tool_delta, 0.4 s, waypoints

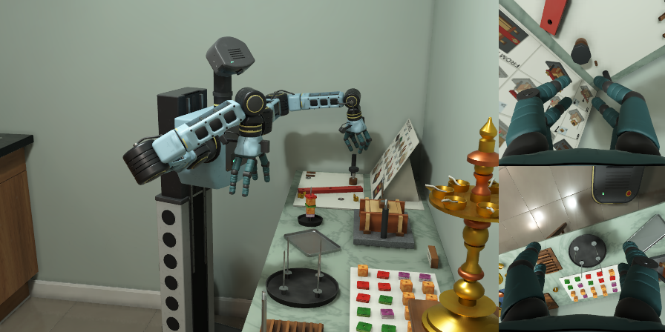R 3 481 1435, 0 100 0, 45 0 89, 112, tips 19 -66 131, 19 66 131, -19 66 131, -19 -66 131. L 456 612 2295, 19 97 14, -61 0 79, 32, tips 18 24 131, 19 -24 131, -19 -23 131, -19 24 131. Base. Camera 776, 0 29 96, 100 0 0

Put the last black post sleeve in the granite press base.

R500501500 L442580525494499477501t500500500i500499500m500500500r500500500
